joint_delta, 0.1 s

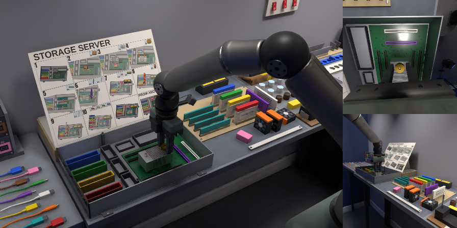R joints -45 43 -22 88 19 53 103, 537 294 64, -1 -1 -100, -100 -8 1, 33. Torso joints 533. Camera -227 790 825, 68 -46 -57, -53 -85 4

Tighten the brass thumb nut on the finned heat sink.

R545489567501445491268500
